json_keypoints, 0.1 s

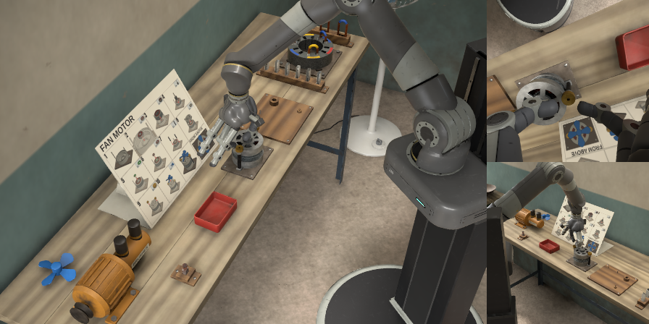R 403 -465 118, 0 0 -100, 97 24 0, 29, tips 0 -27 158, 30 124 157, 0 25 160, -30 125 157. Base. Camera 1038 910 1442, -31 -66 -68, -90 43 -1
{"arm": {"points": [403.7, -465.1, 237.5, 379.7, -471.0, 117.6, 427.0, -459.1, 117.5], "thumb": [0.0, -27.1, 157.5], "index": [30.3, 124.2, 157.2], "middle": [0.0, 24.9, 160.1], "ring": [-30.3, 124.5, 156.9]}, "base": [0.0, 0.0, 0.000]}

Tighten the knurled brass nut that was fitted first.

{"arm": {"points": [403.5, -464.6, 222.4, 379.6, -470.8, 102.5, 427.0, -458.7, 102.4], "thumb": [0.0, -27.0, 157.6], "index": [30.3, 123.5, 157.9], "middle": [0.0, 25.3, 160.0], "ring": [-30.3, 123.9, 157.1]}, "base": [-0.1, 0.0, 0.000]}
